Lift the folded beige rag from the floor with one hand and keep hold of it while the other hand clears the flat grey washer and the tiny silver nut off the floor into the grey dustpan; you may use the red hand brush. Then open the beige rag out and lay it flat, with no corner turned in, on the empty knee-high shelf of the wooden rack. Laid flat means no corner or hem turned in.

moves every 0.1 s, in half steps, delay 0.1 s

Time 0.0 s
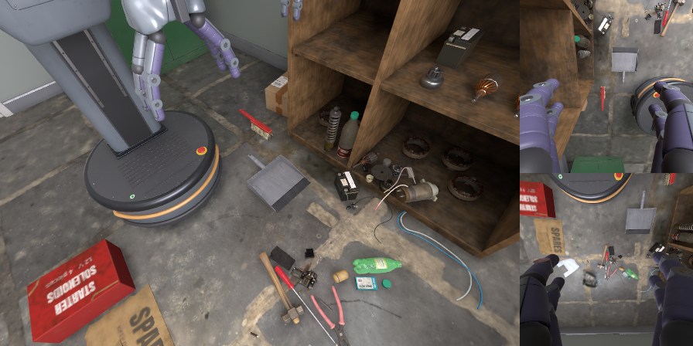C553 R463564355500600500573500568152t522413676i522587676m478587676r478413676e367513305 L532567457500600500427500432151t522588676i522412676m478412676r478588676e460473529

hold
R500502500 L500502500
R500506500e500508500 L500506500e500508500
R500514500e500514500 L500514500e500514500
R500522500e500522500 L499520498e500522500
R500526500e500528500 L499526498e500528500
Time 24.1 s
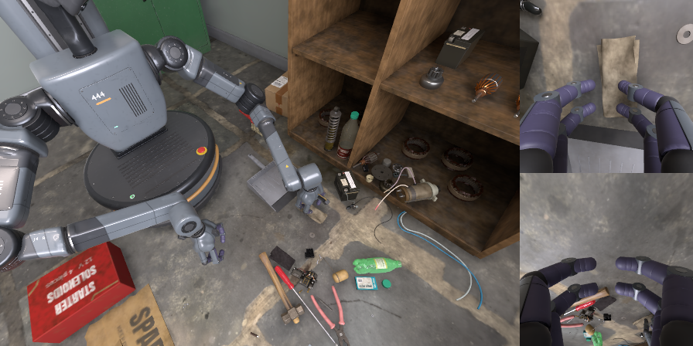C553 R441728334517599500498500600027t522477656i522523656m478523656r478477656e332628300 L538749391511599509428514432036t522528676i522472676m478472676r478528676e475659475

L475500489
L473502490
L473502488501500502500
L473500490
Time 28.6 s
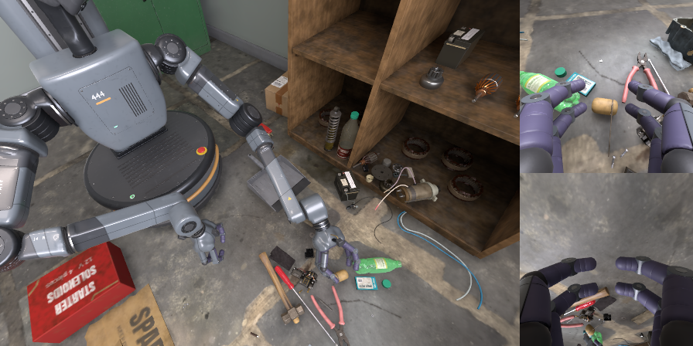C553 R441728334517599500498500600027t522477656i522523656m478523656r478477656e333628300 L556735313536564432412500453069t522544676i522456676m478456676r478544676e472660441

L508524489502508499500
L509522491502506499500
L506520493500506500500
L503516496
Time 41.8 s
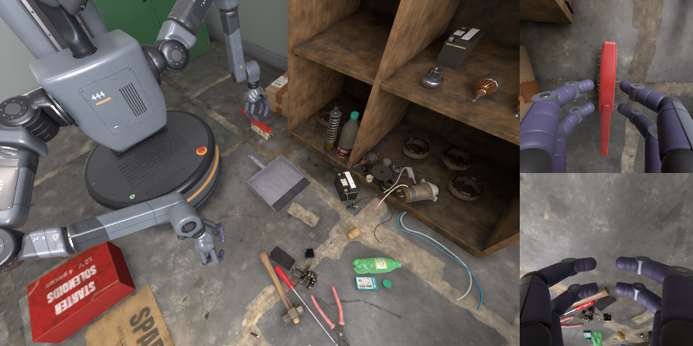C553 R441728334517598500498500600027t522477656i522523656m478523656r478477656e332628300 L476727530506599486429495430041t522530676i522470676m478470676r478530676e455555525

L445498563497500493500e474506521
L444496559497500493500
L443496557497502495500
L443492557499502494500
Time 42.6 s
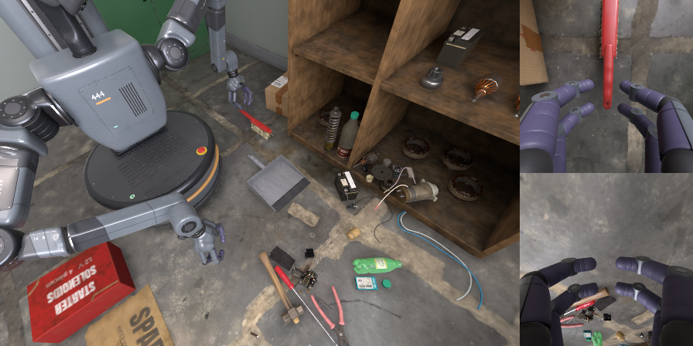C553 R441728334517599500498500600027t522477656i522523656m478523656r478477656e332628300 L453724554516597483427500431041t522530676i522470676m478469676r478530676e449557531

hold
hold
hold
L501502497506500493500
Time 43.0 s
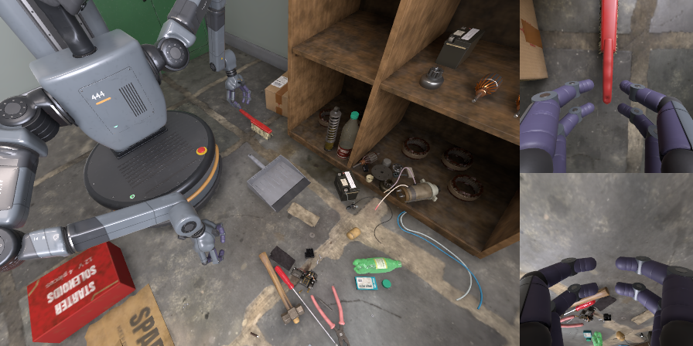C553 R441728334517599500498500600027t522477656i522523656m478523656r478477656e332628300 L451724556516597483427499431041t522530676i522470676m478469676r478530676e449558531

L496504497512500488500e447488518
L493504494516500486500e440488519
L491506491516502486500e450494517
L490508489516502486500e476502511
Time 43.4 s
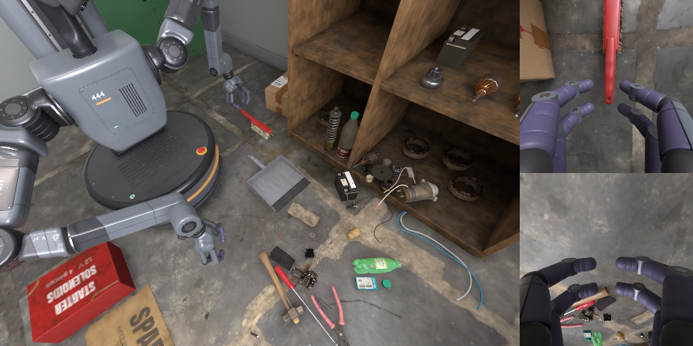C553 R441728334517599500498500600027t522477656i522523656m478523656r478477656e332628300 L451725555525596491428512432041t522530676i522470676m478469676r478530676e440556534

L490510489518500483500e519514502
L489510490522500481500e541524498
L488512492526502479500e543538502
L486512493526502479500e550554503
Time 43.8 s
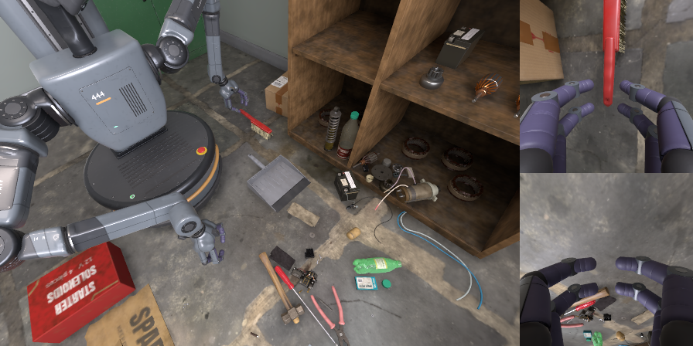C553 R441728334517599500498500600027t522477656i522523656m478523656r478477656e332628300 L449727553538592505430532436042t522530676i522470676m478469676r478530676e441559536

L487514491525500477500e561570503
L487512491525500477500e566584500
L489512492524502480500e560588496
L493510494520502482500e559594486
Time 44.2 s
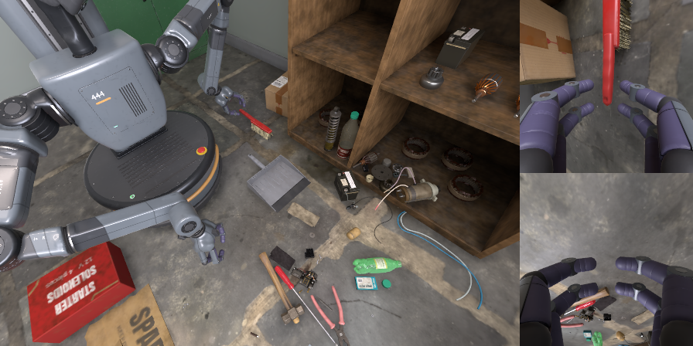C553 R441728334517599500498500600027t522477656i522523656m478523656r478477656e332628300 L446729552553582521437555445042t522530676i522470676m478469676r478530676e454574536

L493510494518500483500e571600472
L492508493517500483500e573612457
L494508492517500483500e566618447
L496512495517500483500
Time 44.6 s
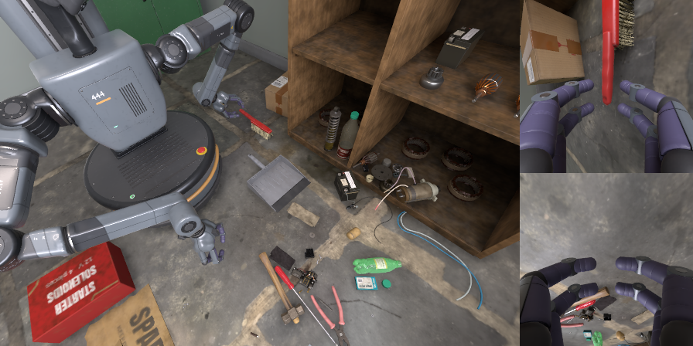C553 R441728334517599500498500600027t522477656i522523656m478523656r478477656e332628300 L445731551563571531444569454042t522530676i522470676m478469676r478530676e468596530

L504518500516500486500
L517526503512500488500e517572466
L521524508e503532488
L518518511e496506502
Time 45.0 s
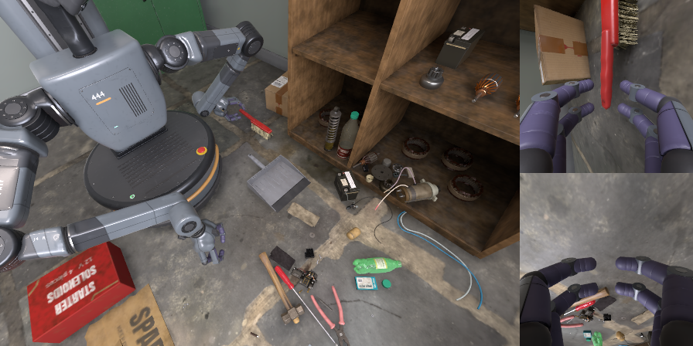C553 R441728334517599500498500600027t522477656i522523656m478523656r478477656e333628300 L447735551570562537451578462042t522530676i522470676m478469676r478530676e476617520

L520516510502500499500e496496506
L517514508
L509506505
L503502501
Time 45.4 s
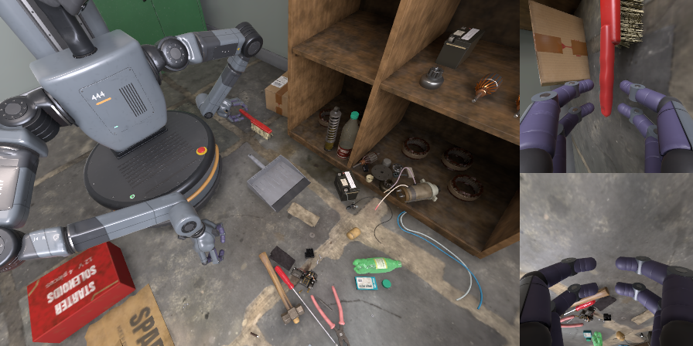C553 R441728334517599500498500600027t522477656i522523656m478523656r478477656e332628300 L451738553570561538452579463042t522530676i522470676m478469676r478530676e476618521

hold
hold
Lt500496500i500505500m500505500r500495500
hold
Lt500496500i500505500r500495500
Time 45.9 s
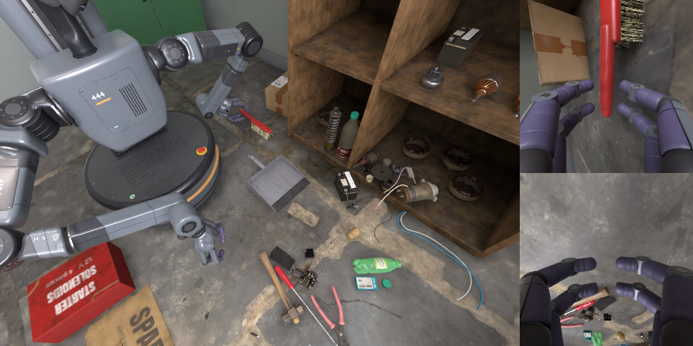C553 R441728334517599500498500600027t522477656i522523656m478523656r478477656e332628300 L451738553570561538452579462038t522529676i522472676m478471676r478528676e476618521

Lt500496500i500505500m500505500r500495500
Lt500496500i500505500m500504500r500495500
Lt500496500i500505500m500505500r500495500
Lt500496500i500505500m500505500r500495500
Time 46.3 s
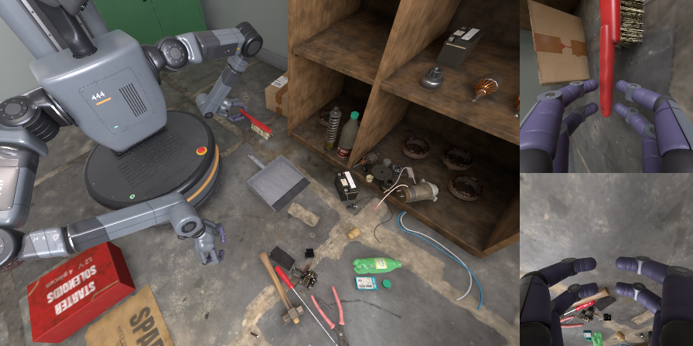C553 R441728334517599500498500600027t522477656i522523656m478523656r478477656e332628300 L451738553570561538451579462027t522524676i522478676m478477676r478522676e476618521

Lt500501500i500505500m500499500r500495500
Lt500499500i500501500m500501500r500499500
Lt500486495i500519492m500520492r500481492
Lt500473488i500536481m500538481r500465481
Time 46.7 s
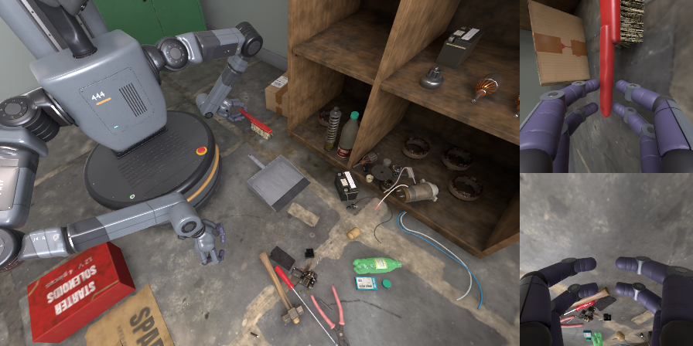C553 R441728334517599500498500600027t522477656i522523656m478523656r478477656e332628300 L451738553570561538452579462025t522523676i522480677m478477676r478520677e476618521

Lt500466483i500546472m500547473r500454472
Li500544473m500544474r500456473
Lm500537479
Lt499472485m500534480
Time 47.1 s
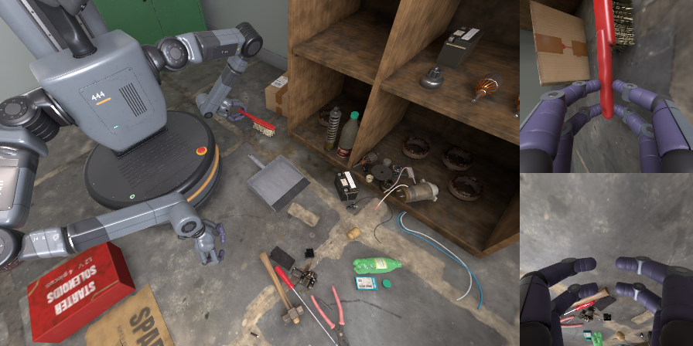C553 R441728334517599500498500600027t522477656i522523656m478523656r478477656e332628300 L451738553571561537452579462016t523518674i522482675m478487673r478516675e476618521

Li500544474
hold
L500498500
L500490500
